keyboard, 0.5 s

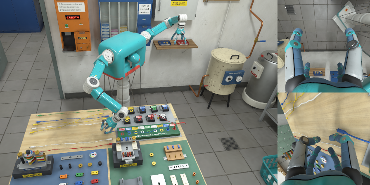R -203 1191 1121, -65 76 -1, 55 46 -70, 33, tips 0 -20 123, 27 0 123, 0 26 123, -20 0 123. L 414 842 1945, 0 100 0, -59 0 -81, 126, tips 0 73 123, 73 0 123, 0 -73 123, -73 0 123. Base. Camera 1267, 3 60 80, 100 -4 0

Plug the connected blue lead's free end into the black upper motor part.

R> a2 r7 s7 x3 index -3 0 -1 middle 0 -2 0
